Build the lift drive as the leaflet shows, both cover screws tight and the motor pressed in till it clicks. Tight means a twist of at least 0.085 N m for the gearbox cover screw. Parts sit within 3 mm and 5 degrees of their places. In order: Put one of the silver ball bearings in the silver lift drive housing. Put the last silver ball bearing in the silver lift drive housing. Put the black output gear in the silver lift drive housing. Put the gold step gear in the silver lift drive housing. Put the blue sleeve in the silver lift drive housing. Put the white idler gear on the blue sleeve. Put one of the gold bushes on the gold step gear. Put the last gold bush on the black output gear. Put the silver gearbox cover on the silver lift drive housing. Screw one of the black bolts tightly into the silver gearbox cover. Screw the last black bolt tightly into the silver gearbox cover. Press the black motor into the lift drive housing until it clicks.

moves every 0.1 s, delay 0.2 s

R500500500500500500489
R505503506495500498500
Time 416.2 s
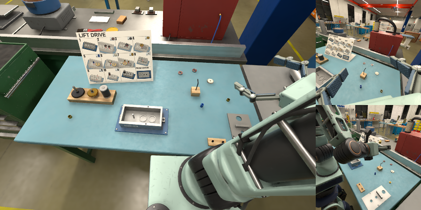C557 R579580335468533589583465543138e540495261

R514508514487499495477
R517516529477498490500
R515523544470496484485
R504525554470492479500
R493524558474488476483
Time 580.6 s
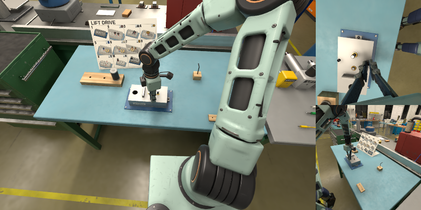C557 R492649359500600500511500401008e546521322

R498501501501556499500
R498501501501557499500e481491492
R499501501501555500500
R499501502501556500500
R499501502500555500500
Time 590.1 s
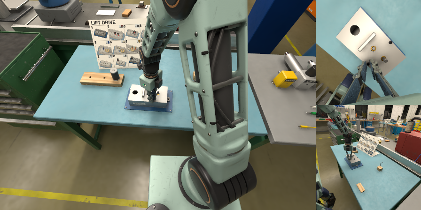C557 R492649359500600501558499582016e512511307

R500502499500464500500
R501502499500449500500
R501502499500443500500
R499502499499443500500
R500502499499444500500
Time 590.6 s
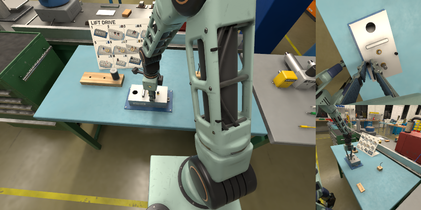C557 R492649359500600501496499600017e516511309

R500502499499444500500e518503509
R500502499500443500500
R499502499500444500500
R500502498500444500500
R500502499499445500500e519506509
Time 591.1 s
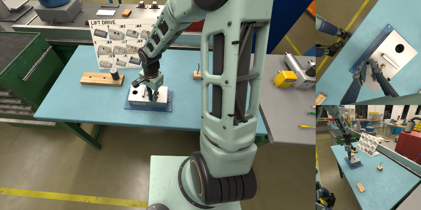C557 R492649359500600501411500545017e525512313

R501502499499443500500
R501501500500444500500
R500501500500444500500
R499501501500445500500e519509510
R500501501500444500500
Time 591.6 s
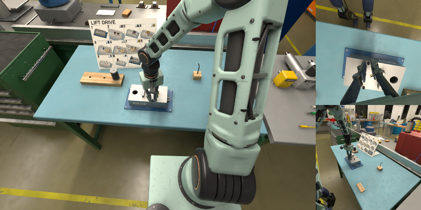C557 R492649359500600501416501446016e535515317

R501501500500445500500
R501501499500444500500
R500501500500443500500
R500501500499444500500e521515511
R500501500499445500500
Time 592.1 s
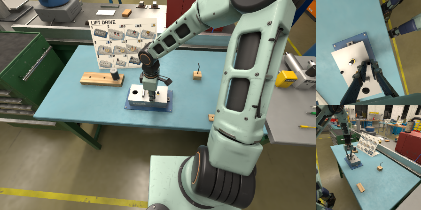C557 R492649359500600501505501400017e545520322

R500501500500444500500
R499501500500444500500
R500501500500445500500e519518509
R500501500500444500500
R501501500499443500500
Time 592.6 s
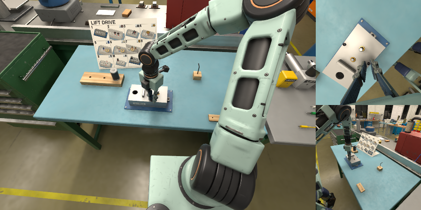C557 R492649359501600501589500453017e555528326

R500500500499456500500
R500500500500479500500
hold
R499500500500499500500
R500501501500500500483
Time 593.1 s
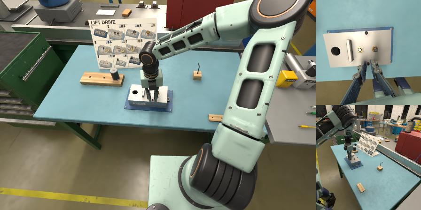C557 R492649359501600501599499513017e560533329

hold
hold
R500500500
hold
hold
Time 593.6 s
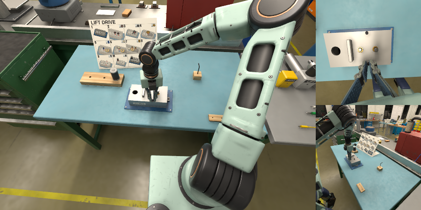C557 R492649359501600501599499513009e560534329

R500500500500512500500
R500500500500535500500e493491496
R500500500500551500500
R500500500500555500500
R499500500500556500500
